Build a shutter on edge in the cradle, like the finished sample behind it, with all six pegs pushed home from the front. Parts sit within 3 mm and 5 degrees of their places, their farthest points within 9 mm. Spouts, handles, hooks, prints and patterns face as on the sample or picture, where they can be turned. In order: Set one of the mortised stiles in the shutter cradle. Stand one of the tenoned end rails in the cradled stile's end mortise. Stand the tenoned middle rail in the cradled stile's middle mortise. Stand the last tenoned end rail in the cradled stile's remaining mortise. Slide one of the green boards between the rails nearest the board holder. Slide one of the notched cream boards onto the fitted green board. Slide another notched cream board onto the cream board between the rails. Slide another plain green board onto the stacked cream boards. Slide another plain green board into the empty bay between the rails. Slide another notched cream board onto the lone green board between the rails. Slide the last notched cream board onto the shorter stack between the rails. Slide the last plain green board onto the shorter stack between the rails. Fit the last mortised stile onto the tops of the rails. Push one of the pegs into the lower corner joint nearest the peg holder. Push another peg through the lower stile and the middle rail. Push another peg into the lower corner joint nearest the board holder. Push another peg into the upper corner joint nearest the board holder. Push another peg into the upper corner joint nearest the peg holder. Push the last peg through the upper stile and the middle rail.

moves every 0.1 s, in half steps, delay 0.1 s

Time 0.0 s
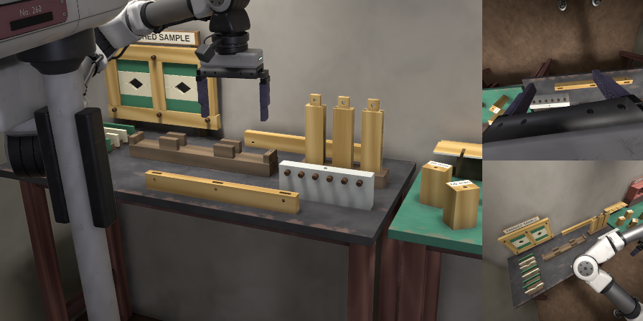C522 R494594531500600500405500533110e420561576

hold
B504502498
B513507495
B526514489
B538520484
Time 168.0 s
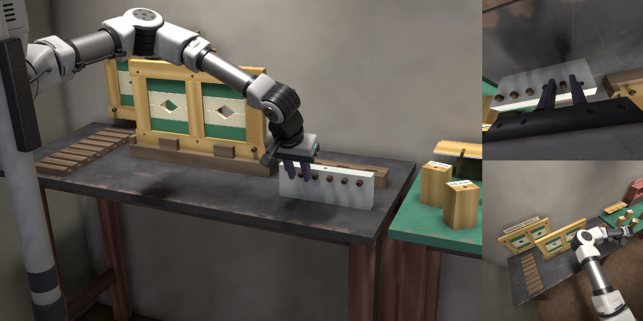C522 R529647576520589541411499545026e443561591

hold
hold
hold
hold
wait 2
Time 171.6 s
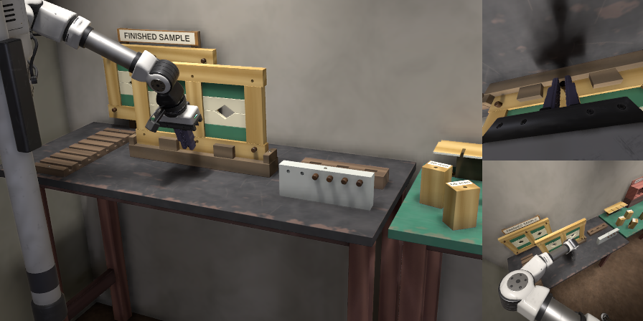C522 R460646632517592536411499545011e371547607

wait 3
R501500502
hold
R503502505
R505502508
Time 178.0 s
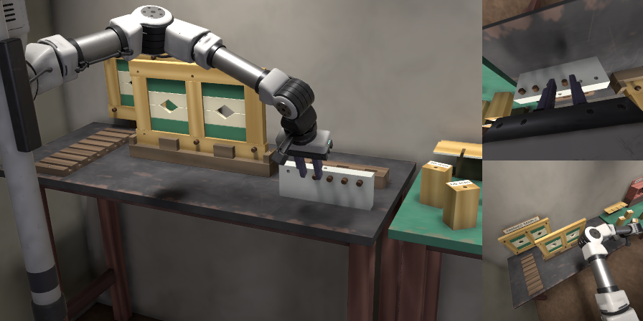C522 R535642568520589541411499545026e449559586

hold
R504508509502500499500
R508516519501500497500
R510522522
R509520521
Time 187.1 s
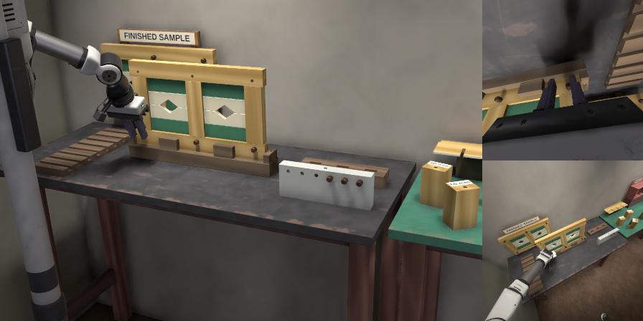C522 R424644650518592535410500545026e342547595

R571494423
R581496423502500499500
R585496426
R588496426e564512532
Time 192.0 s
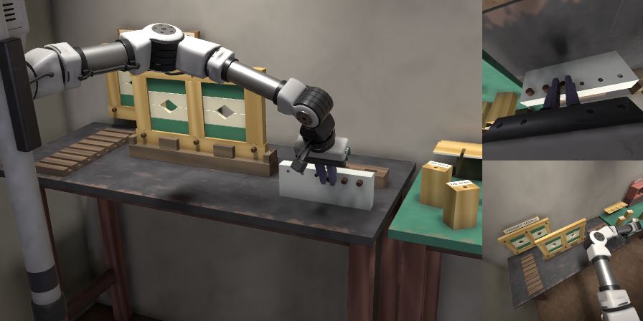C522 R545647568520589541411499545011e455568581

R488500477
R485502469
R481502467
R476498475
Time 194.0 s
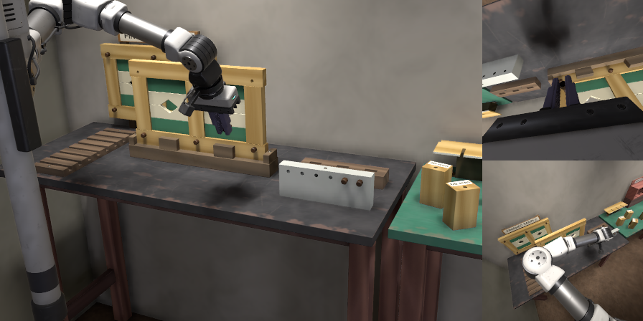C522 R484623600519590539411499545011e392544607

R419460562498500501500
R419460560e399512484
R421460561e398522483
R419460562e403508472
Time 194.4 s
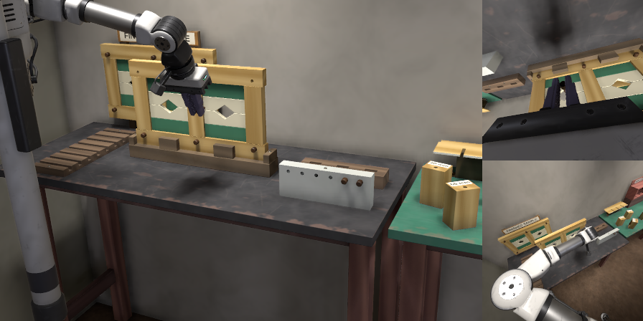C522 R467615613519591538411499545011e369542605

R418460561498498501500e415492465
R417460559
R418462561498500501500
R417464559
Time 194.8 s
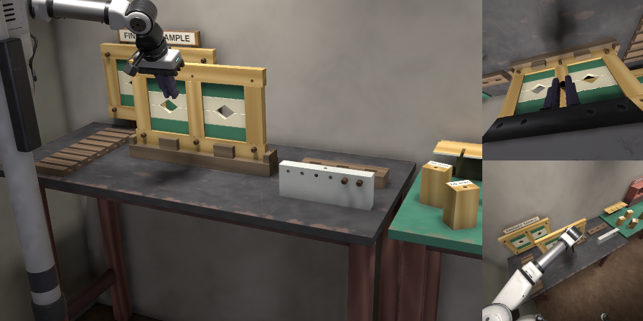C522 R450606626518591537410500545011e350542598

R417464559
R417466559
R417472559499500503500
R422480556
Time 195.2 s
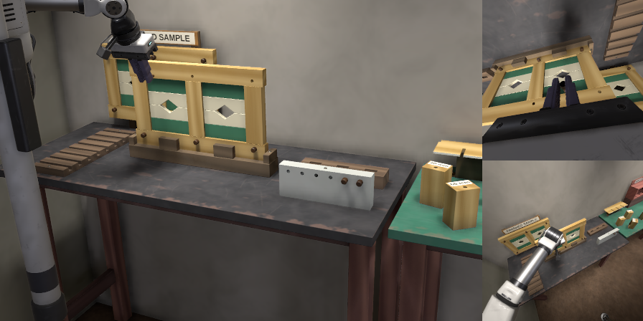C522 R433599638518591536411500545011e336542590

R442492547
R466506539
R488518529
R501522523
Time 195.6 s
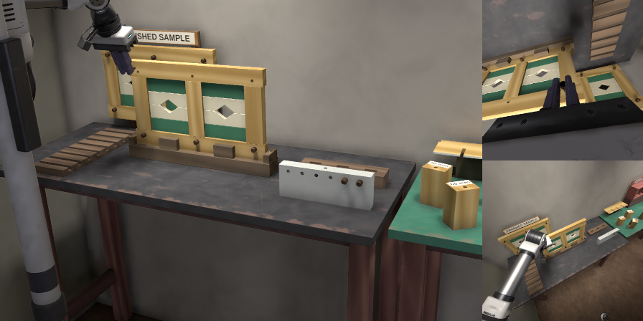C522 R420597648517592536411499545011e330544586

R506516513
hold
hold
hold
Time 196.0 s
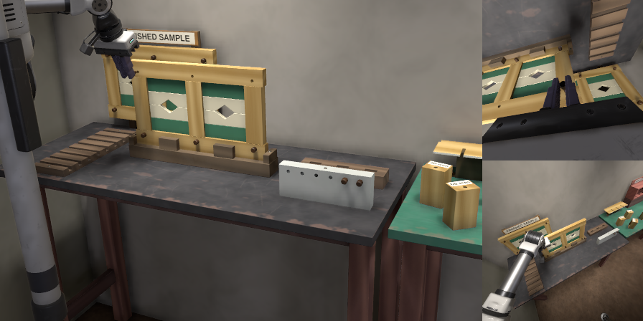C522 R421600652517592536411498545011e331546587

hold
R502502506
R504504509
R505502511
R505500511498500501500
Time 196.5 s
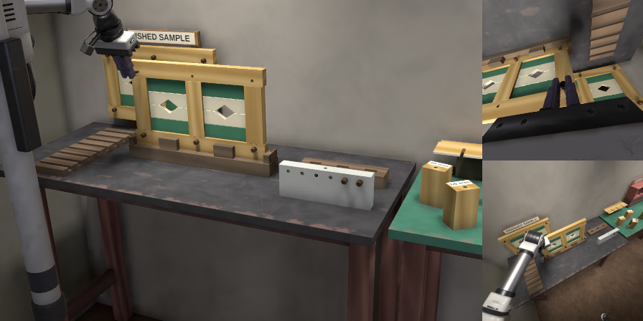C522 R421601652517592536411498545011e332546588

R506498513496500501500
R508498516494500502500
R510498520
R510500520
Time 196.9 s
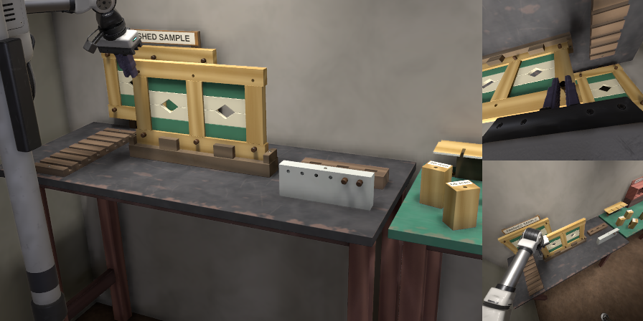C522 R422600655516593533411499545011e335546590

R512500523
R512502526
R511500524506500498500
hold
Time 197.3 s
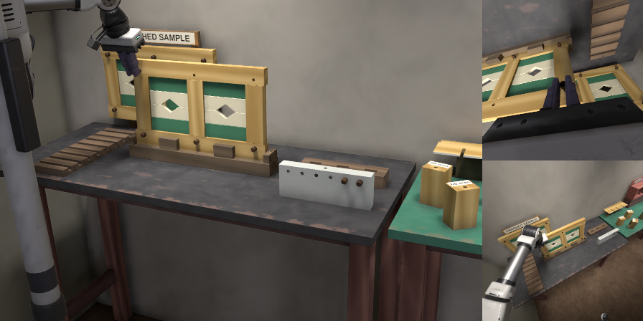C522 R423600657515594531411499545011e338546592

R508500512
hold
hold
R509500518
R512500523
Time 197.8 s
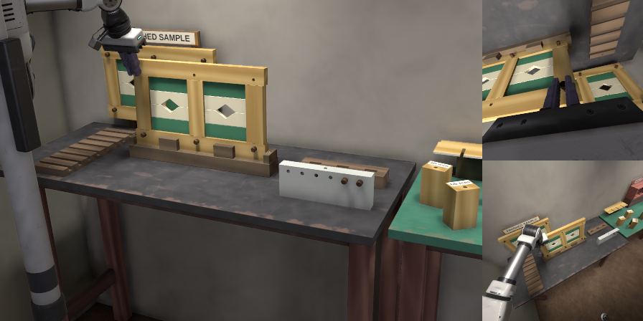C522 R424600658514594532411498545011e338546593

R515500526
R514498525
R512498518
R510498515
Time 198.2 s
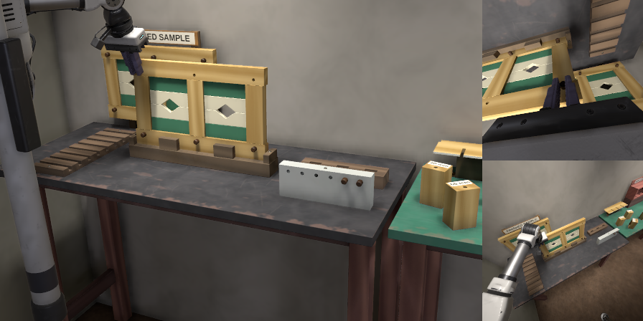C522 R425600660514594532411498545011e340546594

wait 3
R511498517507500496500
R511498521
R512498523
hold
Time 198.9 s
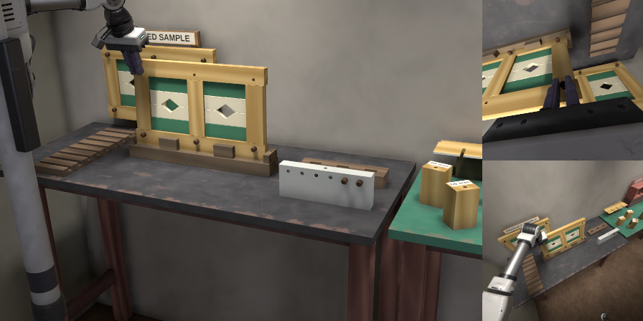C522 R425600661514594532411498545011e341546594

R511498517
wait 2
R507498510508500495500
R503500501510500493500
R498500494
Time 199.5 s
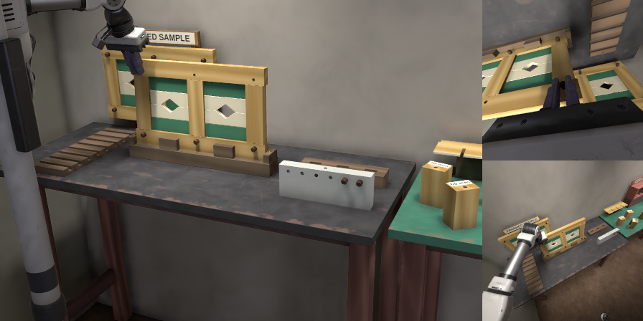C522 R425601661515593533411499545011e341547594

R496500491
R497500492
R499500496502502499500
hold
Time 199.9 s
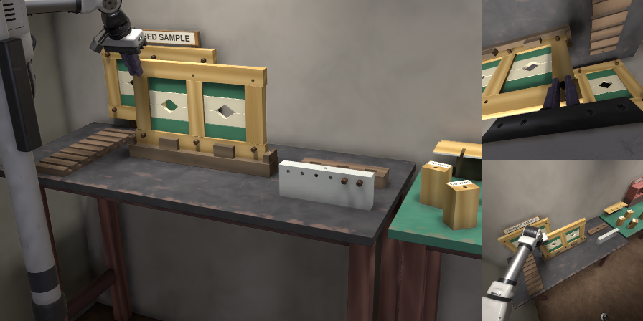C522 R425601660517592536410499544011e337547592

hold
R500500500500500500515
hold
hold
hold
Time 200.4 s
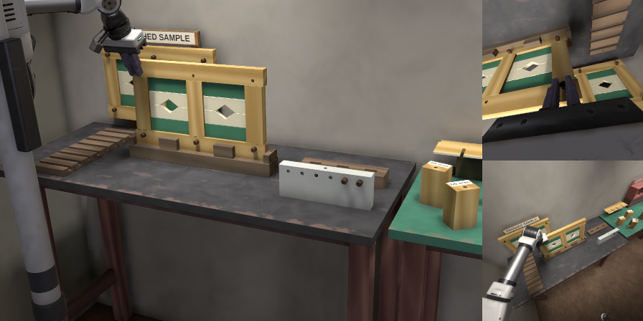C522 R425601660517592536411499545020e337547592

R500500500
hold
hold
R495494484
R491488468
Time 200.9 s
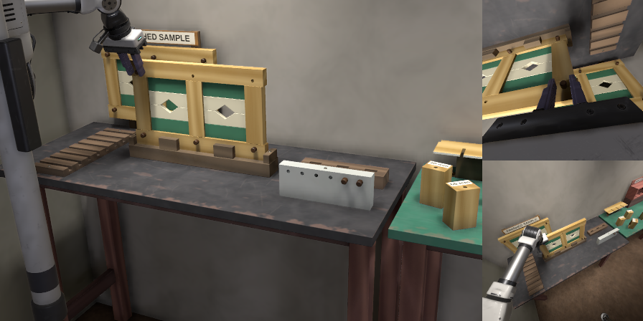C522 R425601660517592536411499545026e337547592

R505488449
R529496438
R555506431
R574514426
